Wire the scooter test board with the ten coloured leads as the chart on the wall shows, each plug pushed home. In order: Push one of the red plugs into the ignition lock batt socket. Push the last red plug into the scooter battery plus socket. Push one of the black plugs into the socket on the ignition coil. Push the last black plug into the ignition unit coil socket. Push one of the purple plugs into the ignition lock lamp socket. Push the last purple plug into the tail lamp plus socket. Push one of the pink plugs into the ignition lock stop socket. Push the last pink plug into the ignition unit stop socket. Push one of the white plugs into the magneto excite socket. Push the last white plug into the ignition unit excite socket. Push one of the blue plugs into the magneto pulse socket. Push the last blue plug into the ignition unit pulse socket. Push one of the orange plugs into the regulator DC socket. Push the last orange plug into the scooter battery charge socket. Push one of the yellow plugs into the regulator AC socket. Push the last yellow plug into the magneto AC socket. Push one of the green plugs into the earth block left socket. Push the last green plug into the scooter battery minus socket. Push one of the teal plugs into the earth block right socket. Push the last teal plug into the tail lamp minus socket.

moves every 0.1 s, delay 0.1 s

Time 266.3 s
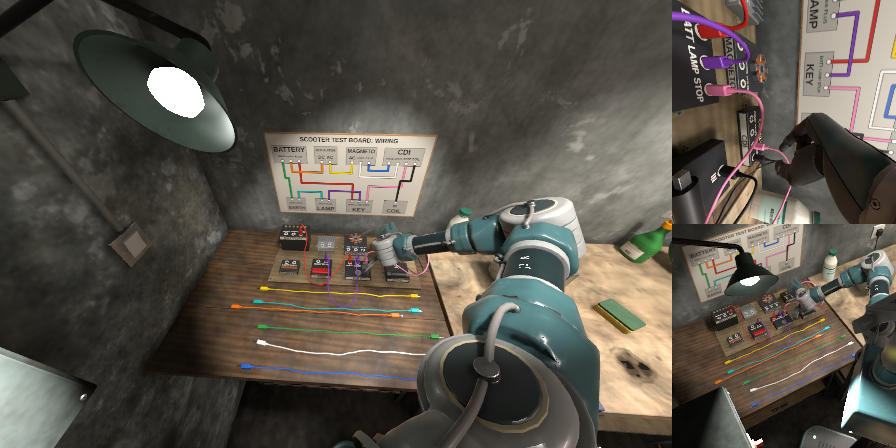C542 R557650388567567533461494592006t513533624i515563625m507544568r490541560l478540554e590565316

R511496447498509500500i500499500m500498504r500500503
R511500446498509500500t501499500m500499503r500500502l500500502
R510503445499509500500m499500504r500500502
R511506446499508500500r500500502
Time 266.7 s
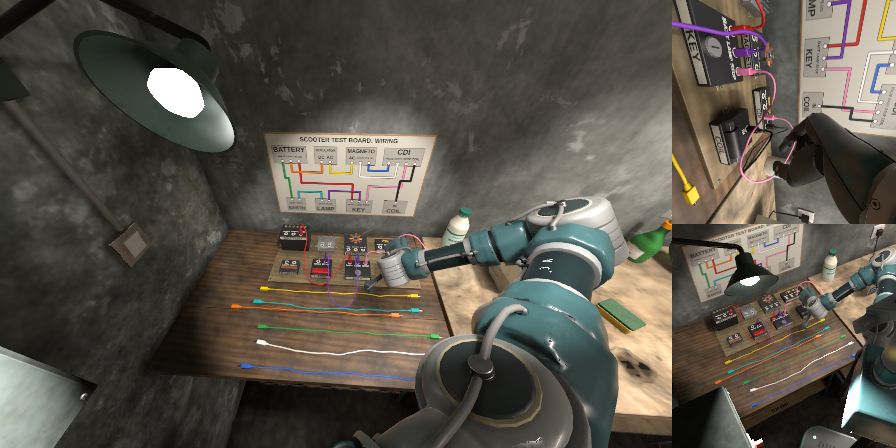C541 R562649366570568523473495596006t515531624i516563625m506542572r490541564l478540557e595562311

R511509447498508500500l500500502
R511512447498509500500m500501501r500499501
R510515448499509500500r500499501l501500501
R510518449499509500500r500499501
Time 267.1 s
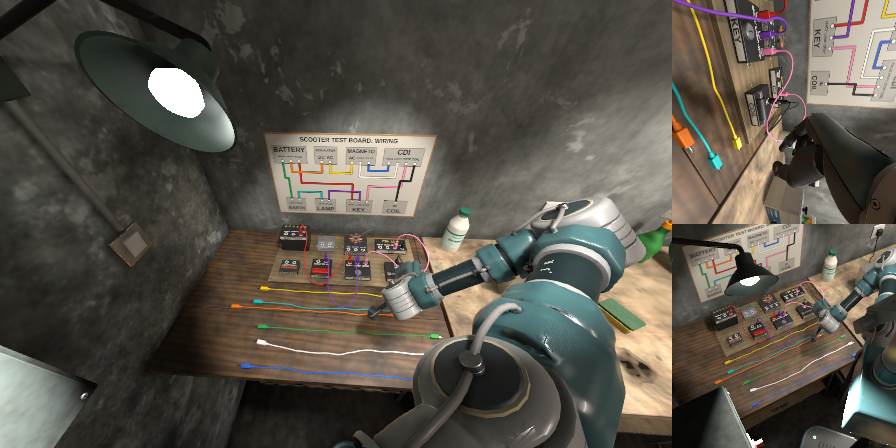C541 R566653346572568514483497599007t515531624i516563625m506543574r490541565l478540559e596562310

R510520450498509500500l501499501
R510521450498508500500
R510522452499508500500e487518511
R509522455499508501500
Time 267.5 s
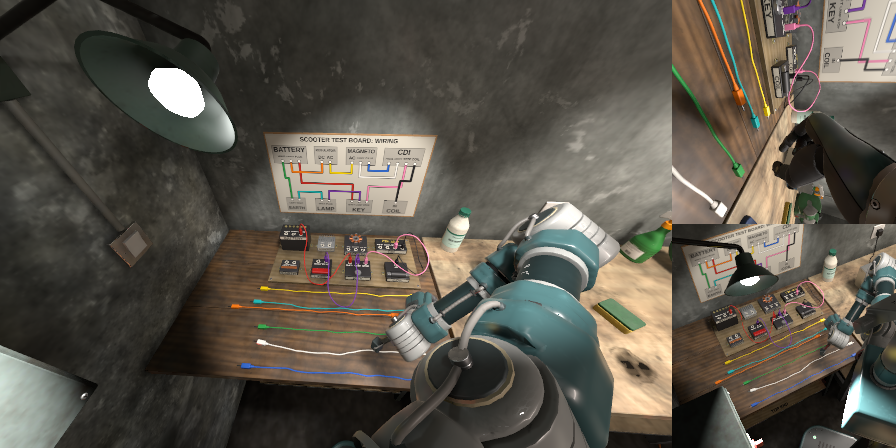C541 R571662325572569505495499600007t515531624i516563625m506544574r490540566l479539560e593567313

R507520461499507501500
R506518467498506500500
R505514475499504500500
R503508485
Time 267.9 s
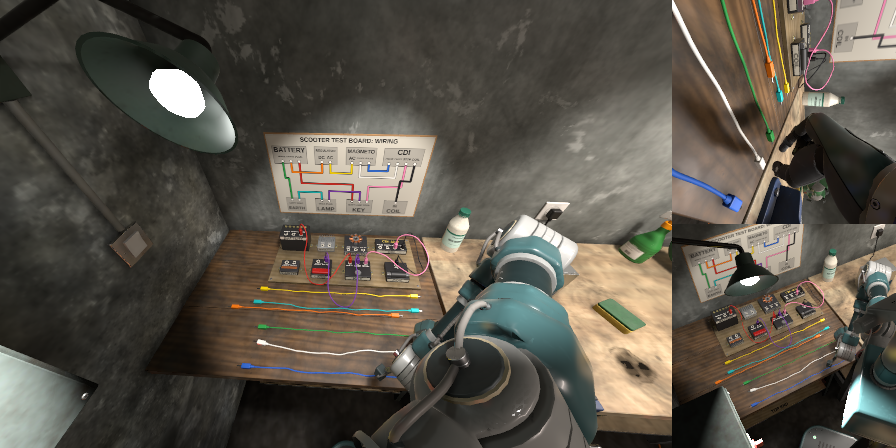C541 R574671308572570497505500600007t515531624i516563625m506544574r490540566l479539560e586578317

hold
hold
hold
hold
R502507501500502500500
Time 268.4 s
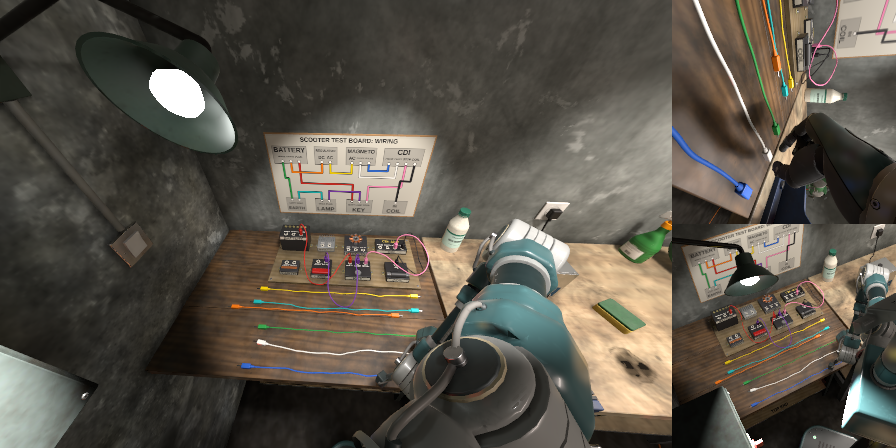C541 R574672307572570496505500600007t515531624i516563625m506544574r490540566l479539560e586579317

R504513501500503500500
R503514501
R501512500500501500500
R500507499
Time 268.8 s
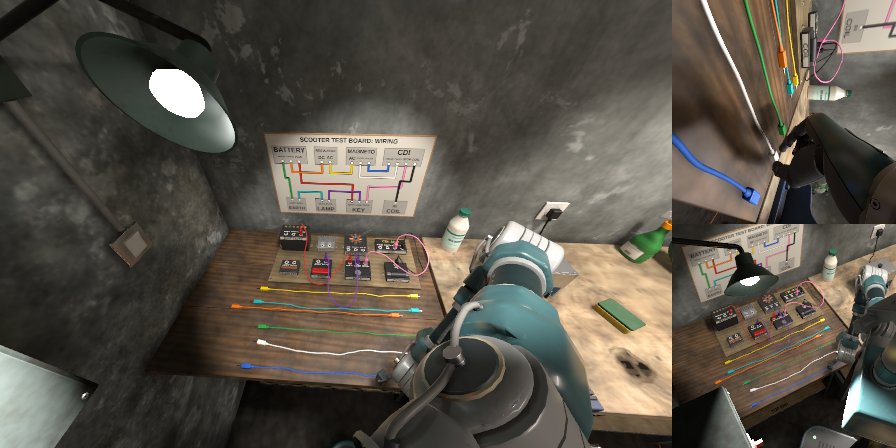C541 R575676307572570494508500600007t515531624i516563625m506544574r490540566l479539560e584582317

hold
hold
R499499499
hold
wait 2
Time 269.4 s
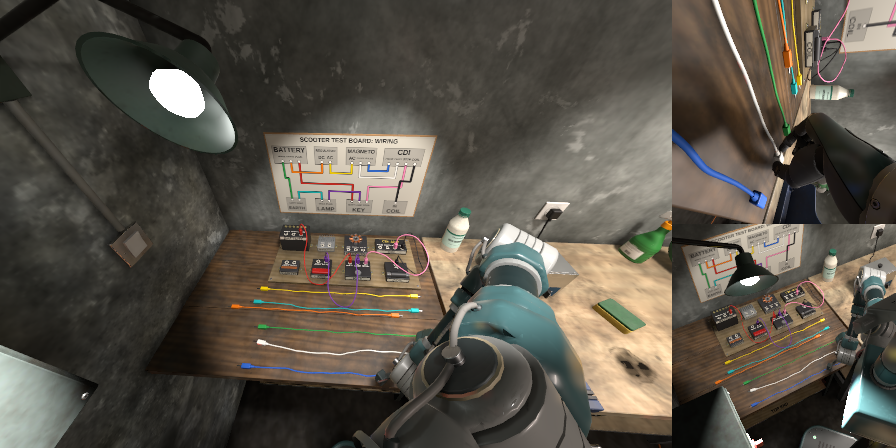C541 R576678307572570494508500600007t515531624i516563625m506544574r490540566l479539560e584582317

Rt500504500i500495500
hold
Rt500504500i500495500
Rt500499500
Rt501511496i502487495m500500499r500500499l500501498
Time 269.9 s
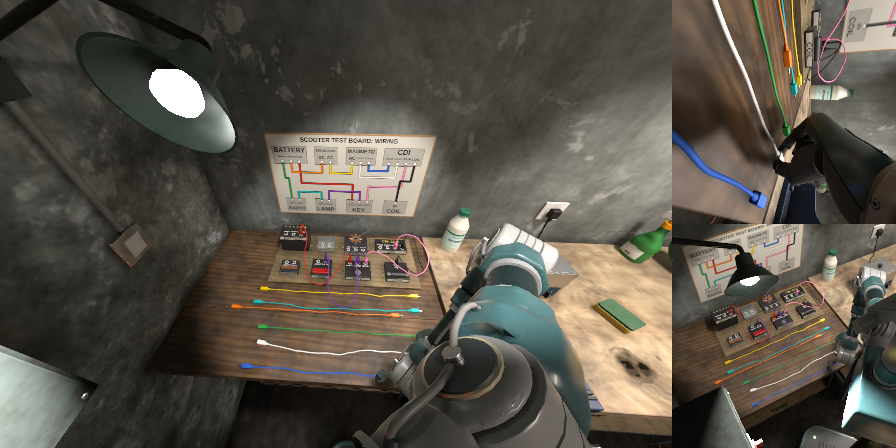C541 R576677307572570494508500600003t515534624i516559626m506544574r490540566l479539560e584582317

Rt503524490i505476489m500500497r500500497l500500497
Rt504533485i506470484
Rm500500497r500500497l501500497
Rm500500497r500500497
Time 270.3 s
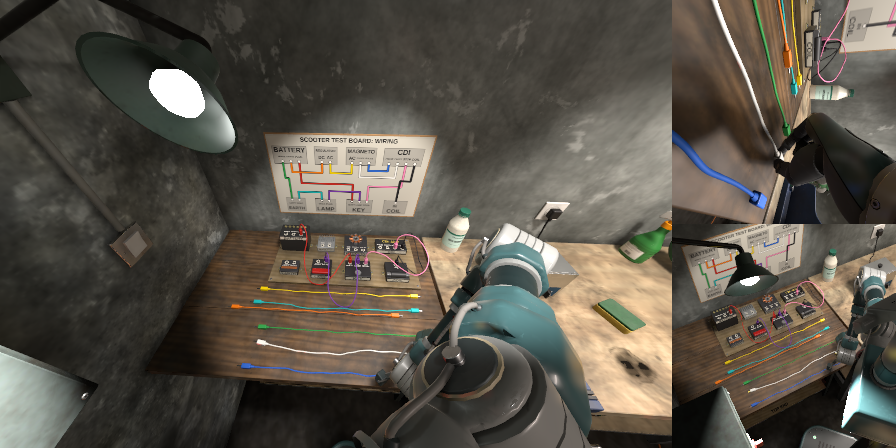C541 R576677307572570494508500600000t514536624i516556625m506544571r490540563l479539557e584582317

Rt505531485i506470484m500500497r500500497l501501498
Rm500500497r500500497l500500498
hold
R499494499m500500497r500501497l500500498
R499484500500500502500
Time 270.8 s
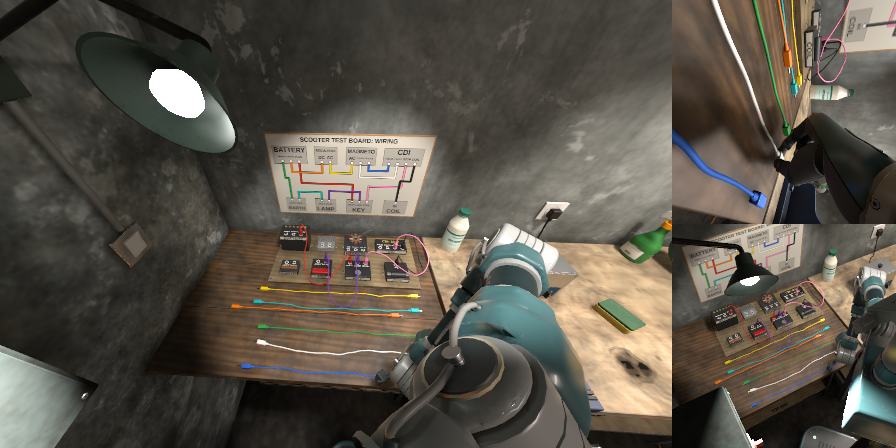C541 R576677307572570494508500600000t514536624i516556625m506544567r490540559l479539554e584581317

R498472504501500507500m500500497l500501498
R497463508501500512500
R494460515502499516500m500501497r499501499l500501499
R489463524502499518500
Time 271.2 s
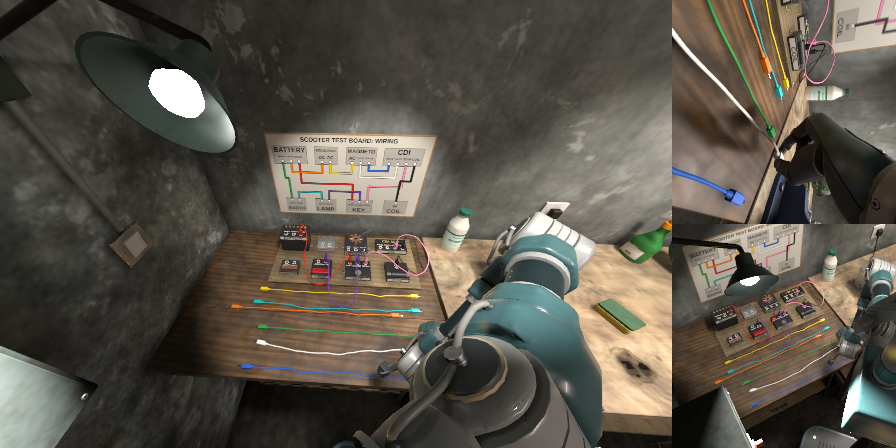C541 R574665310562578494509501600000t514536623i516556625m506544564r490541557l479540552e596564310

R485470533502499519500
R482478538501499520500r500502499l500501499e521465463
R481483541501499520500e516476468
R481485542502500519500e511485476
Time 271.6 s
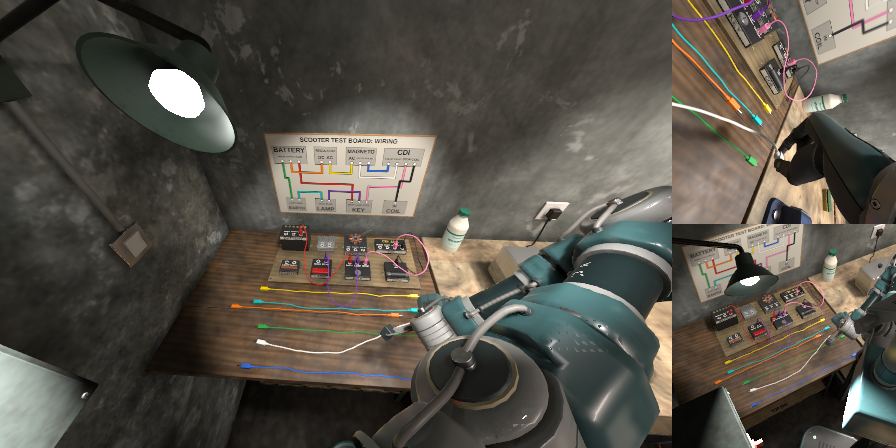C541 R567654325538592497507501600000t514536623i516556625m506545562r490543556l478541551e605548296

R481486542502500519500
R481487542502499520500
R480488542502499520500
R480491542502499519500
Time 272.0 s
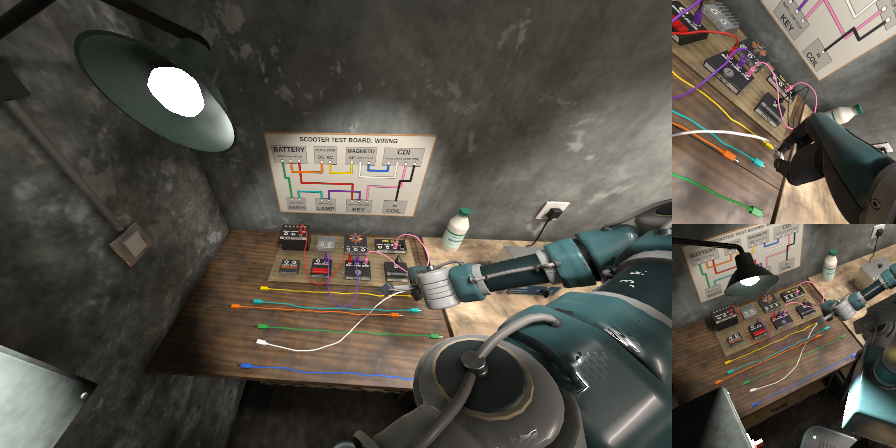C541 R558649344511599499507500600000t514536623i516556625m506545562r490543556l478542550e607545290

R480494543502499519500
R480497544502500519500
R480499543502500519500
R480500543502499520500t506530485
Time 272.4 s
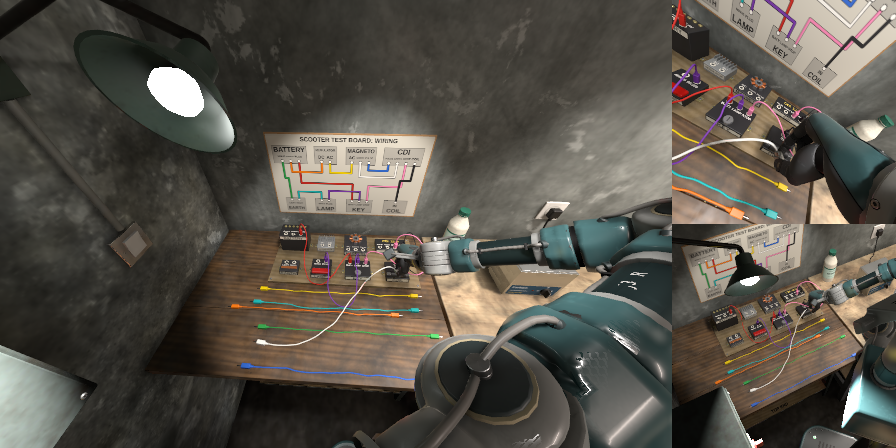C541 R550647360487599501506500600000t514536623i516556625m506545562r490543556l478542550e606548293

R481500543502499520500
R481500542502500519500
R480501542502500519500
R479502542501500519500
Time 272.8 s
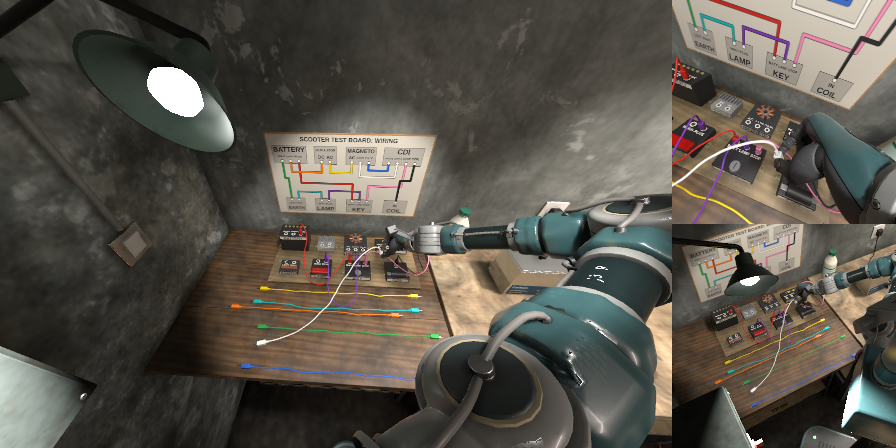C541 R541647379459591503506499600000t515536623i516557625m506545562r490543556l478542550e602554301

R482505536501500517500
R488508527501500513500
R492509520502500510500
R493511516502501508500
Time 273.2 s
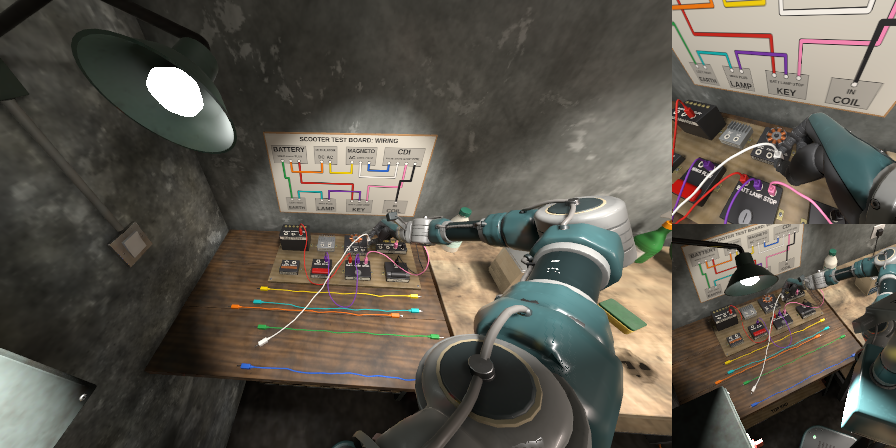C542 R533649394438578503505500600000t515536623i516557625m506545562r490543556l478542550e594562311

R494516513501501506500
R494521509
R497517504501500500500
hold
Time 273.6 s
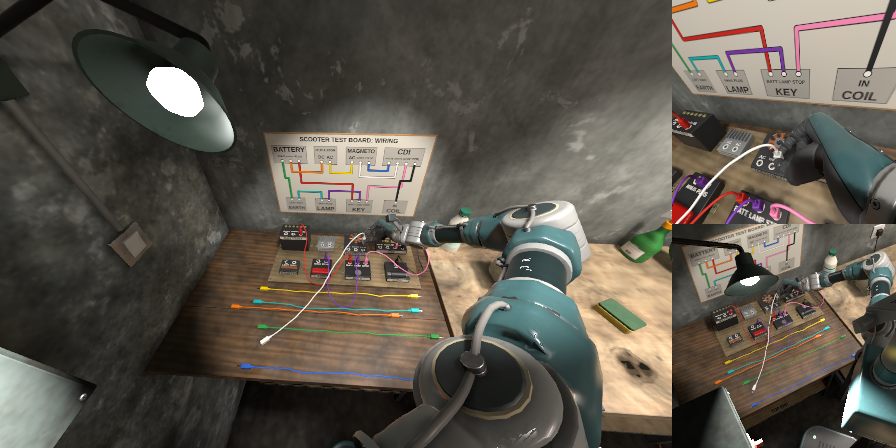C542 R530656401431572505506499600000t515536623i516557625m506545562r490543556l478542550e588569317

hold
hold
hold
hold
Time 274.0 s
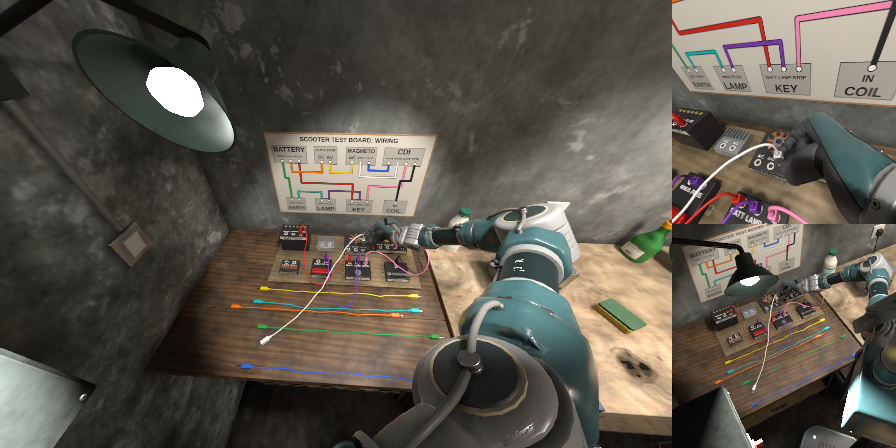C542 R530658401432573505506498600000t515536623i516557625m506545562r490543556l478542550e587570318

R490502499499500500500
R482504500498500501500
R481508500498500501500t506530486
R488511500498500501500
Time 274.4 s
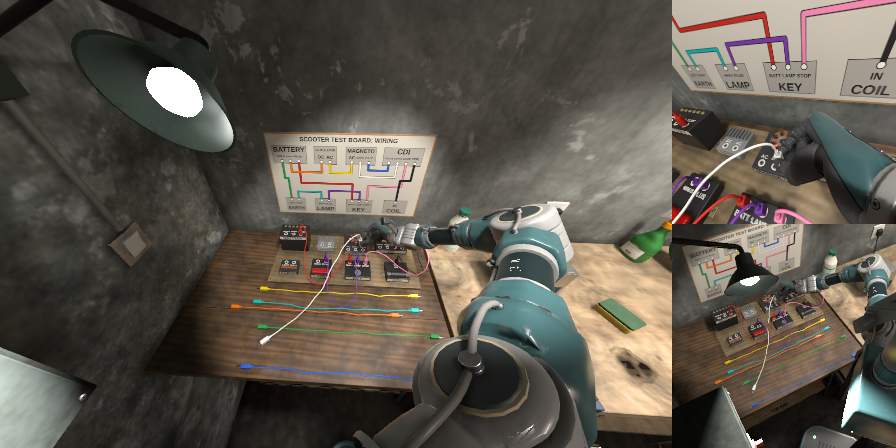C542 R526659402431572504506500600000t515536623i516557625m506545562r490543556l478542550e585571319

R494510498
R498507498
R500507497
R500506498e494504503
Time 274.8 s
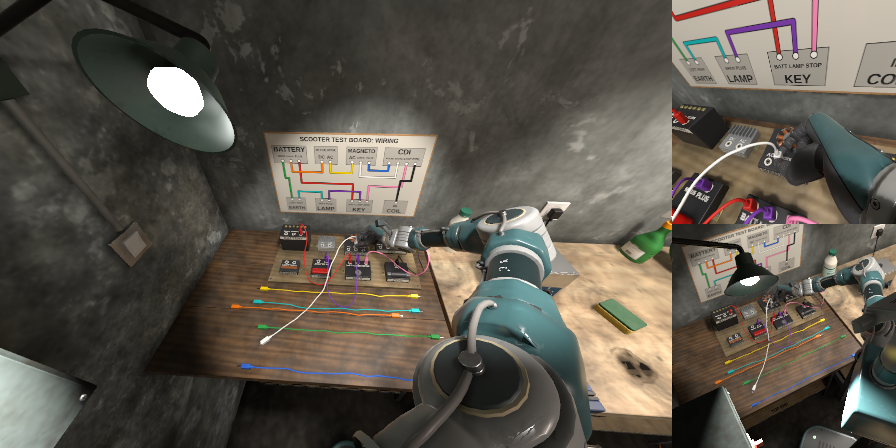C542 R523664402430572502505502600000t515536623i516556625m506545562r490543556l478542550e582575321

R500505497e494502504
R499503497
hold
hold
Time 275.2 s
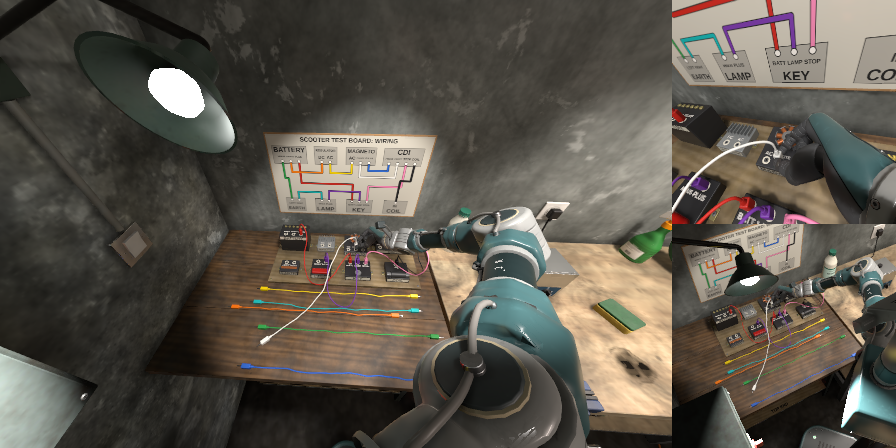C541 R523665403430572503506501600000t516536624i516556625m506545562r490543556l478542550e581575322

R499506496
R498510495
R498513494
R498513494
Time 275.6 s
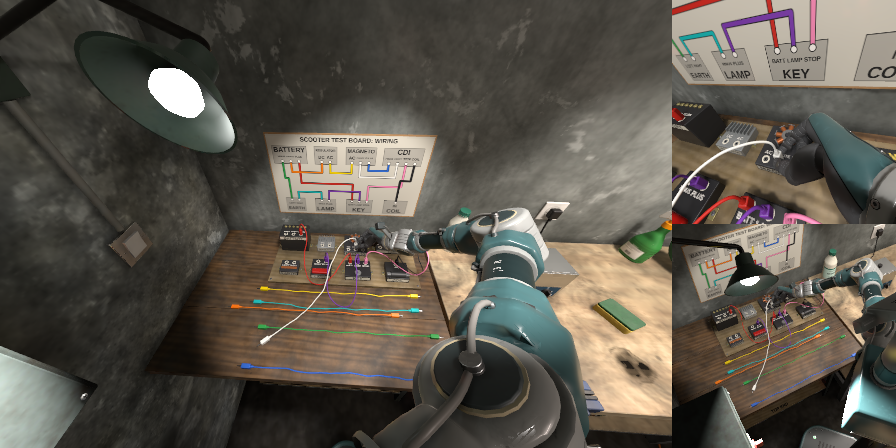C541 R523666403430571503506501600000t517536624i516556625m506545562r490543556l478542550e580576322

R498516493
R497518492t501530485i506469483
R496517493
hold
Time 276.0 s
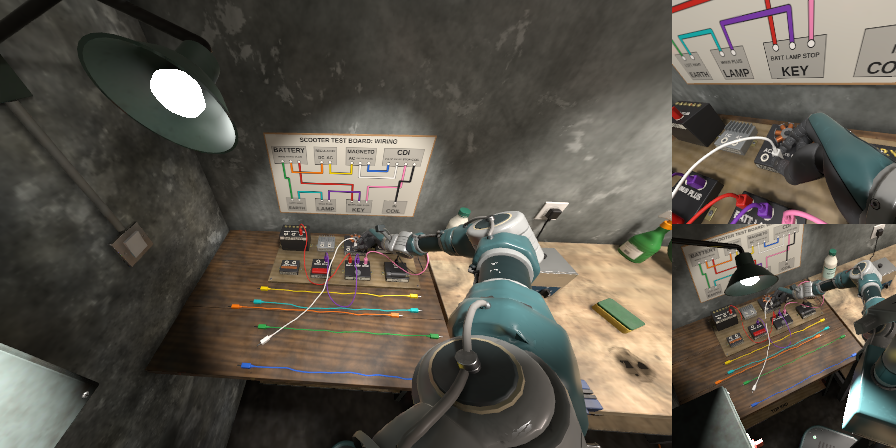C541 R523668403430571504506500600000t520537623i516557625m506545562r490543556l478542550e580578323

hold
hold
R497505496499500499500t500516494i503483493
R500498498500500500500t500501500i500499500
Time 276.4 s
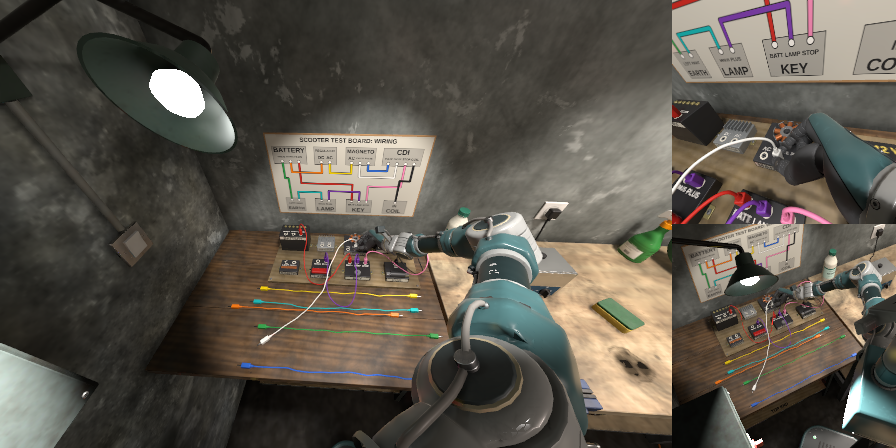C541 R524668403430571504506500600000t520537623i517557625m506545562r490543556l478542550e580578322

R505490498t500499500i500501500
R510479496t500499500i499501500
R509465492500498500500t500499499i499501499
R502458486500495500500i499503500m500500501
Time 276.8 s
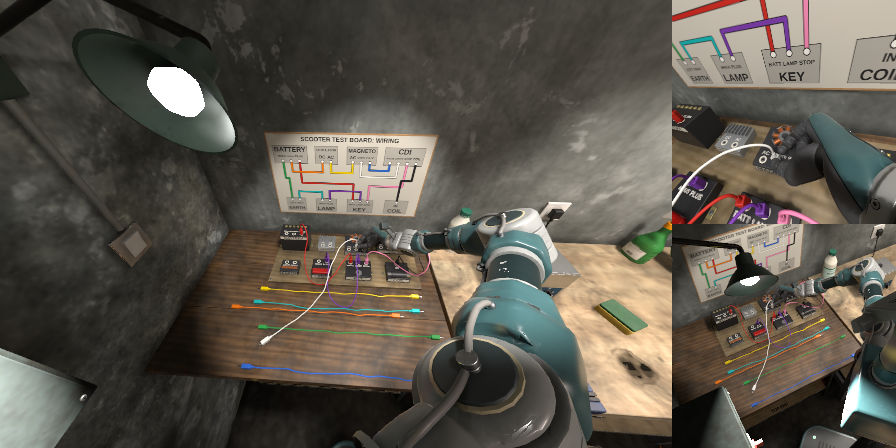C542 R527661401430571503505500600003t520534624i516559625m506545562r490543556l478542550e585572319

R484466475500492500500t498498500m500500502r500499502l500499501
R469479465500491499500t497498501i500503500m500498507r500498506l501498505
R462490460500490499500t497498501m500497506r500499504l500499504
R461496459500489499500t498499501m500499506r500499506l501499506
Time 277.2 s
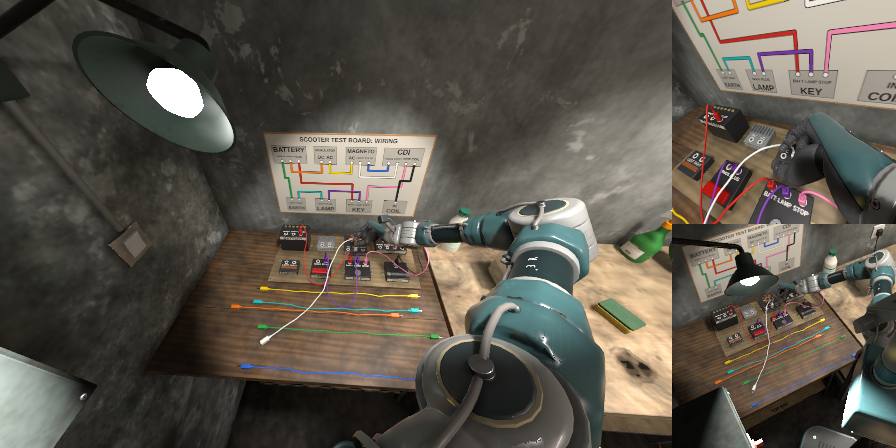C542 R518650391430572496495500600006t517532624i516562625m506544567r490541560l478540554e590566316

R461500458500489500500t498499500i499500500m500501504r500499505
R463500459500490500500m500501504l501499504
R472501468501493500500t499500500r500500502
R483501479501496500500m500500502r500500501
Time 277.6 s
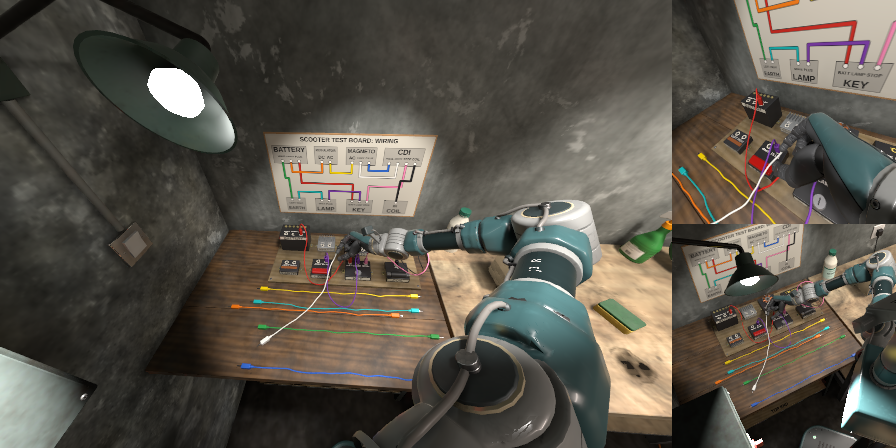C542 R503650375432572485480501598007t515531624i515563625m506544573r490540565l479539559e591566315

R488502485501497500500
R488501485501497500500
R487501485500498500500
R488501485500499499500
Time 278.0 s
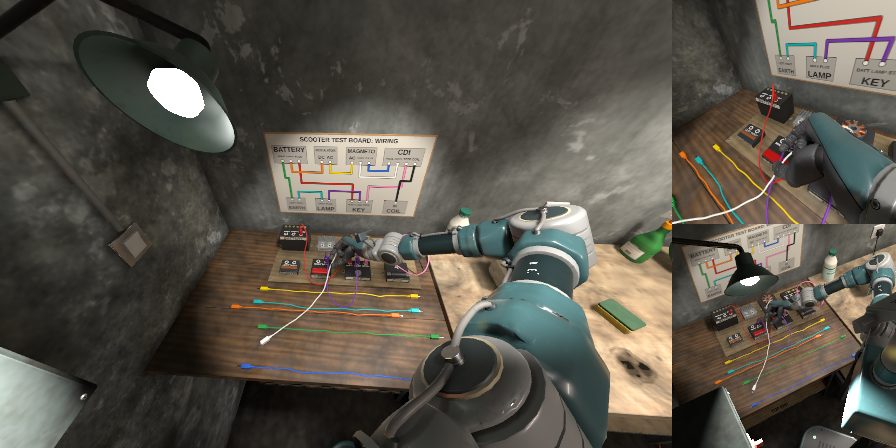C542 R498650370433572482474500597007t515531624i515563625m506544574r490540566l479539559e591568315

R488501485501499499500e495496505
R483502480501497499500
R470503470502495500500e484491515
R463513457501493498500
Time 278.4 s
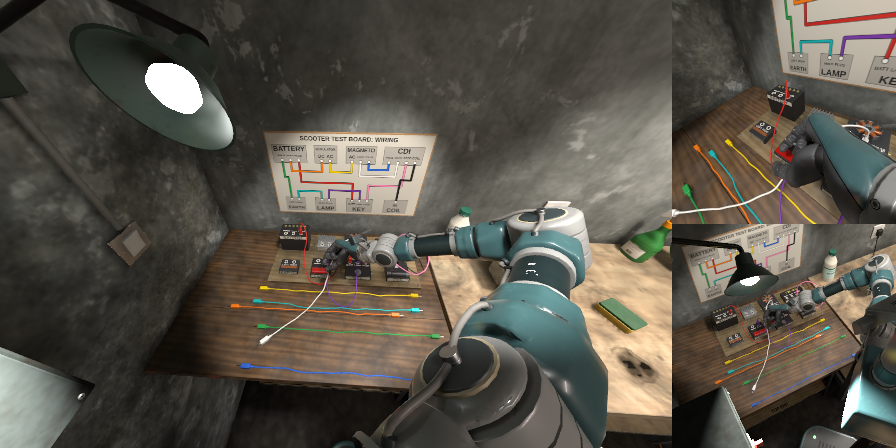C542 R493650364434572477468502595007t515531624i515563625m506544574r490540566l479539559e590568315

R457512456504492499500e470492526
R457521448503492498500e463490530
R449519446505490500500e452488538
R437530435505486501500
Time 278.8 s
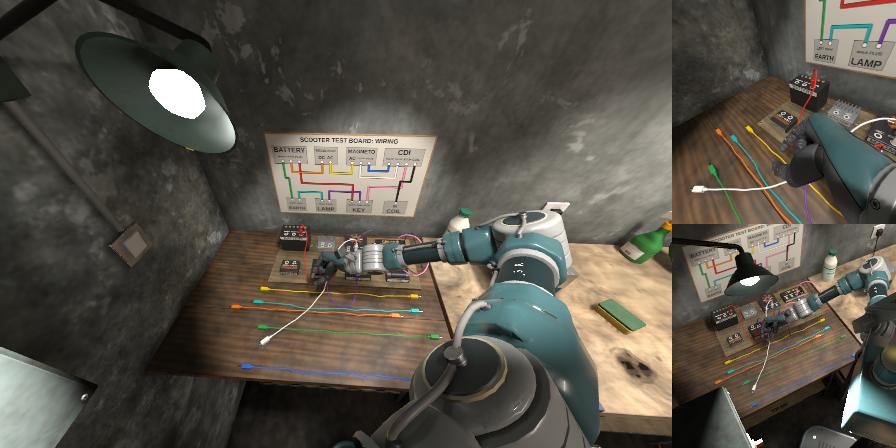C541 R483657352441574469460506591007t515531624i515562625m506544574r490540566l479539559e585574319

R428525432506483504500
R425523430506481506500
R431522433504481506500
R448520446502484503500e447516520
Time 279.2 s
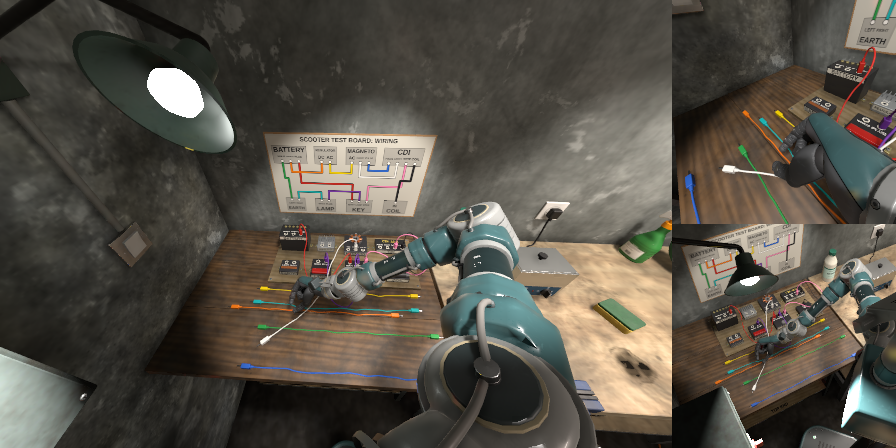C542 R464665335444575464447501585007t515531624i515562625m506544574r490540566l479539559e572577327

R473517468501492500500e468514508
R489512484500497500500e484510502
R495506491500498500500e493507500
Re499504499
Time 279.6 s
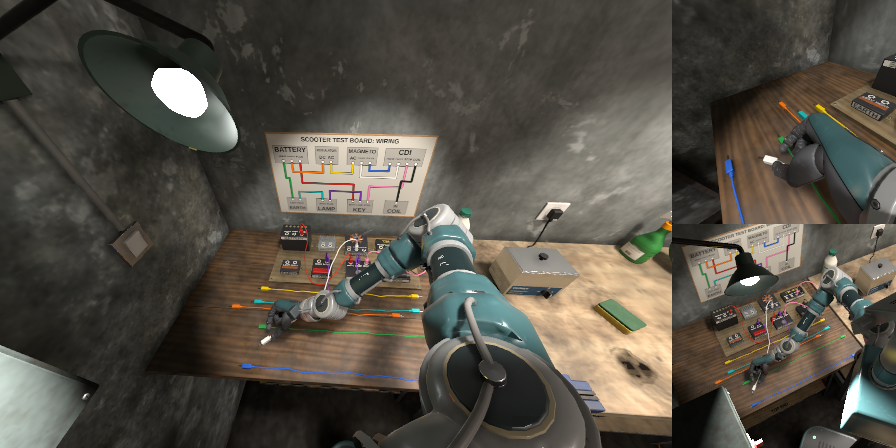C542 R453672322448574458437500578007t515531624i515562625m506544574r490540566l479539559e556582333

hold
hold
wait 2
R501499498
hold
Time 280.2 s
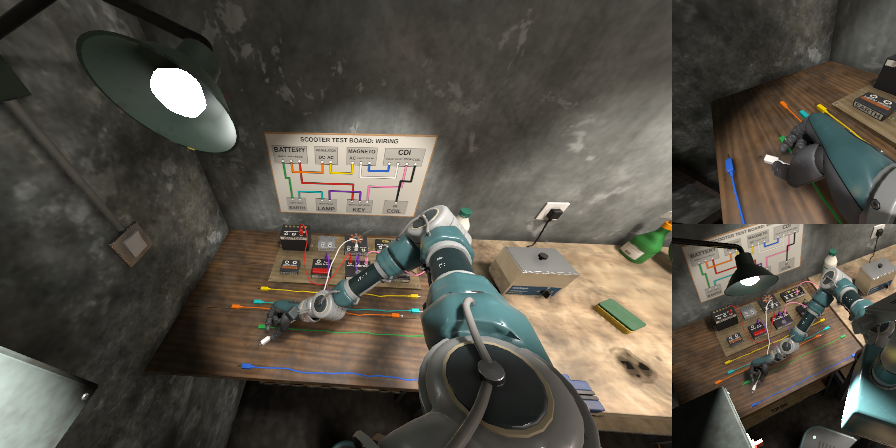C542 R453672322448574458437500578007t515531624i515562625m506544574r490540566l479539559e555583333

hold
R500500498
hold
R499500498
R494503495500501500500
R489508492e493514497
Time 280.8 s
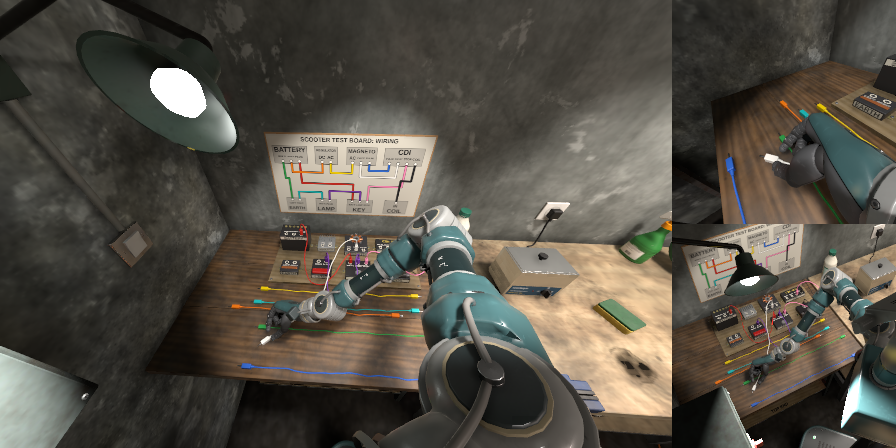C542 R453672321448574458437500578007t515531624i515562625m506544574r490540566l479539559e555583333

R490512493500501500500e496518495
R495513496e499516494
R499508498e501509496
hold
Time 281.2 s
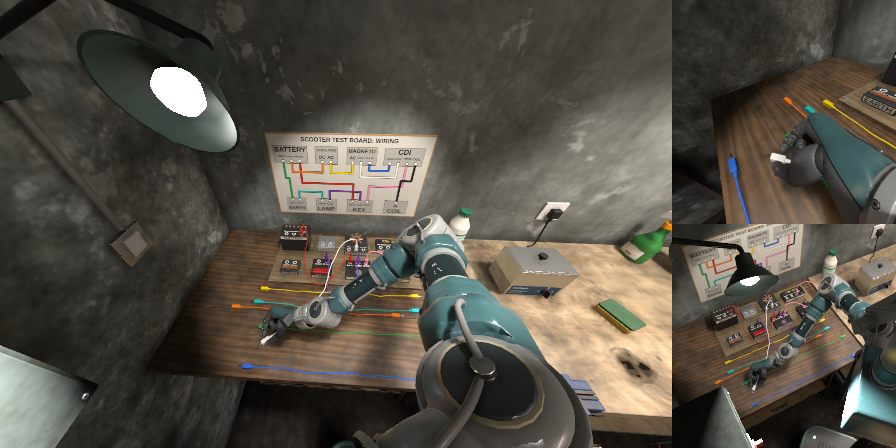C542 R450677319447574458438500579007t515531624i515562625m506544574r490540566l479539559e553590331

hold
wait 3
R499499500
hold
hold
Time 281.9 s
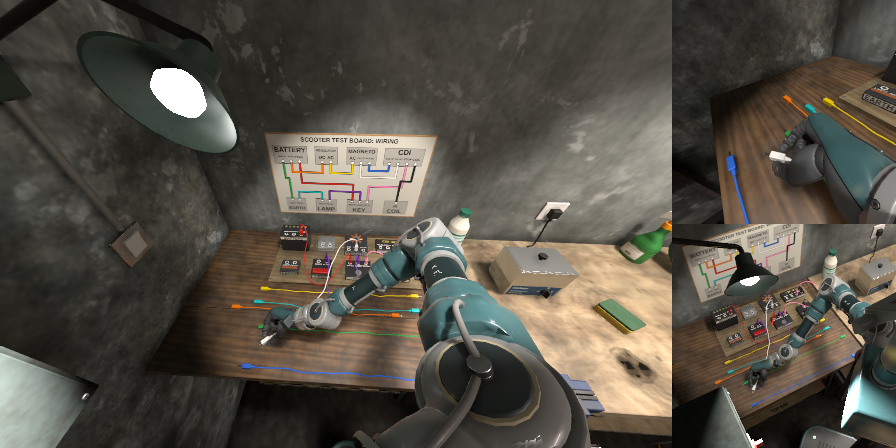C542 R450677320447574458438500579007t515531624i515562625m506544574r490540566l479539559e553590331

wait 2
R500500498
Re503505497
hold
R500500499
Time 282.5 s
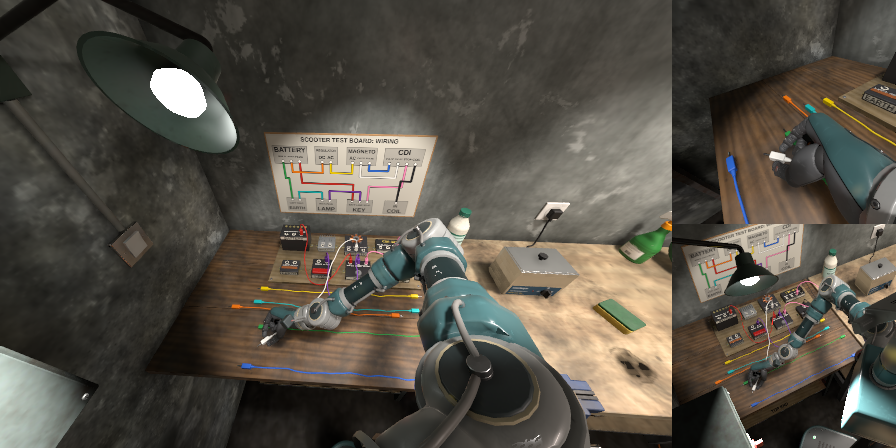C542 R450677319447574458438500579007t515531624i515562625m506544574r490540566l479539559e554591331

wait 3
R500499499
R500498498
hold
hold
